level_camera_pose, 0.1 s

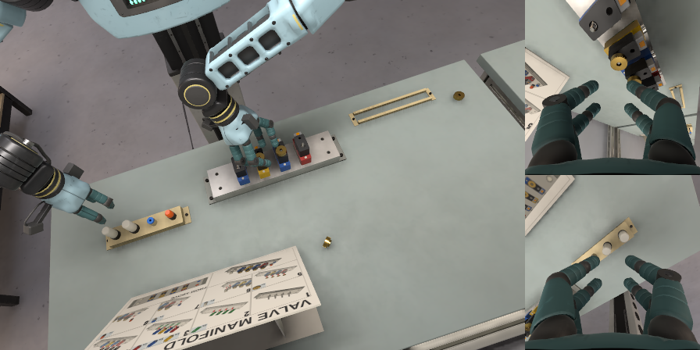R -455 592 229, 0 100 0, -94 0 35, 33, tips 18 -24 131, 19 25 131, -19 25 131, -19 -24 131. L -82 604 350, 41 90 -15, 34 1 94, 36, tips 19 26 131, 19 -26 131, -19 -26 131, -19 26 131. Base. Camera 763, -12 89 43, 99 14 0
R386648307500600500406500535033t500500500i500500500m500500500r500500500 L480651338541590485534501594036t500500500i500500500m500500500r500500500 B500500500

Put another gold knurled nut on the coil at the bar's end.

Ri500499500 L483647332543590506485501599036t500501500i500499500m500500499r500500499
